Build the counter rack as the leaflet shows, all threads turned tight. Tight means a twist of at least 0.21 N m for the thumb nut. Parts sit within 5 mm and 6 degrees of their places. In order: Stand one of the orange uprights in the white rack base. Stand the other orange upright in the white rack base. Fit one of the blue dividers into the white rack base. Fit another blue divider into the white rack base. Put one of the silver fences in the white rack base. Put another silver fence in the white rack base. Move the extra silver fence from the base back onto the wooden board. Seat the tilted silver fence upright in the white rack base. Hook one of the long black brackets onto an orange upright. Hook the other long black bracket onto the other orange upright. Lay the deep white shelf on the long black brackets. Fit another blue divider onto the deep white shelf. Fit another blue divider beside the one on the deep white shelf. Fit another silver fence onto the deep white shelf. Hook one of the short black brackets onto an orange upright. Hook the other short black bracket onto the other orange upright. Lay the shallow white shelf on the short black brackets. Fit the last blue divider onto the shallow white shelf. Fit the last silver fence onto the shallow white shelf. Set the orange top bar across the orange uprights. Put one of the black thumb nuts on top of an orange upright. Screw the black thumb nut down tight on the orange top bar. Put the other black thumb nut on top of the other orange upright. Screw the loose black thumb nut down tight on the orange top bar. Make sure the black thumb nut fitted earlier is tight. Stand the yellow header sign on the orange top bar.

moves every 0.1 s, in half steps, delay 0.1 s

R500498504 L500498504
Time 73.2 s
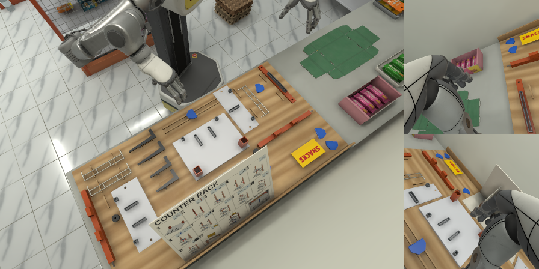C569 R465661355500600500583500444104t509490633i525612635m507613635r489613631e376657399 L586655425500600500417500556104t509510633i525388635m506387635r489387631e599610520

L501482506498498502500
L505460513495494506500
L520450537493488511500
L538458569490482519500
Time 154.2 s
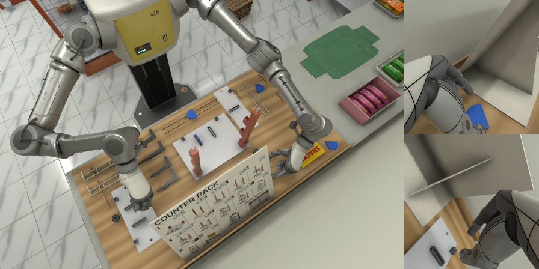C569 R441691260472586458568487428014t515530634i517572636m507547580r489543571e351669311 L562715298441580503505500600036t513485634i516414636m507453580r489457571e556673400

L494510503502500500500
L488522501
L488530501502500500500
L492528501502500500500
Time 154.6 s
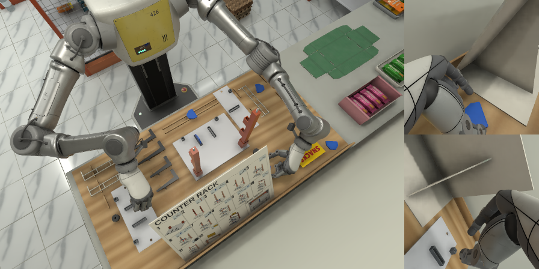C569 R441691260472586458568487428014t515530634i517572636m507547580r489543571e351669311 L561718297440580504505499600036t513485634i516414636m507453580r489457571e555674399

L496522504
L498514504
L497506506
hold
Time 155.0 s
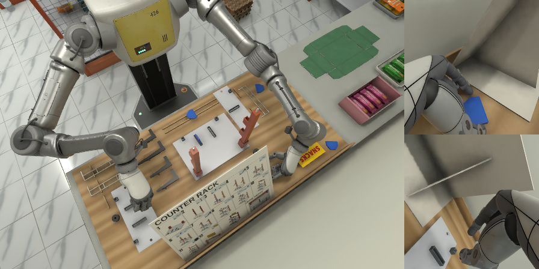C569 R441691260472586458568487428014t515530634i517572636m507547580r489543571e351669311 L560723297440580505505498600036t513485634i516414636m507453580r489457571e553675397

hold
hold
L500500504
hold
Lt500501500
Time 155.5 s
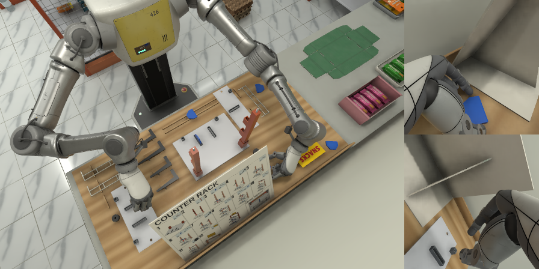C569 R440691260472586458568487428014t515530634i517572636m507547580r489543571e351669311 L560723297440580505505498600035t513485634i516414636m507453580r489457571e553675397

R502498502
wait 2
Li500502500
Lt501497500i500505500
hold
Li500506500
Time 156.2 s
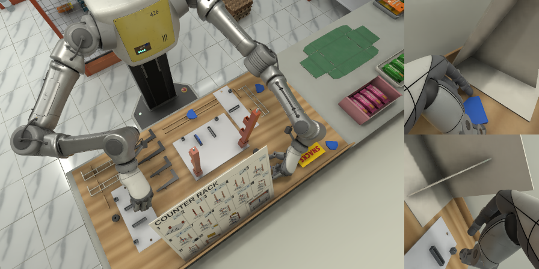C569 R441691260472587458568487428014t515530634i517572636m507547580r489543571e352669311 L560723297440580505505497600035t513485634i516416636m507453580r489457571e553675397

Lt501497500i500506500
L498500504t501496500i500506500
Li500506500
Lt501495500i500506500
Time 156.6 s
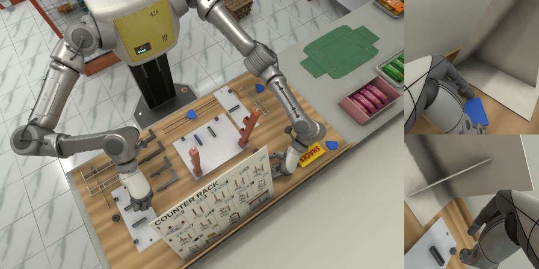C569 R441691260472586458568487428014t515530634i517572636m507547580r489543571e352669311 L560723297440580505505497600031t513484634i516422636m507453580r489457571e553675397

Li500502499
Lt500498500i500503499
Lt501491499i501509498m500500499r500500499
Lt501491499m500500498r500500498
L498498504t500492499m500500497r500500497
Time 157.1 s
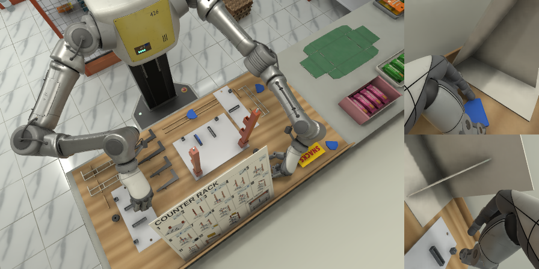C569 R441691260472586458568487428014t515530634i517572636m507547580r489543571e352669311 L560723297440580505505497600025t513482634i517429635m507453579r489457571e553675397

Lt500493500i500507499
Lt500495499i500507498m500500498r500499498
L500498504t500493499i501508498m500500498r500499498
Lt500492498i501509497
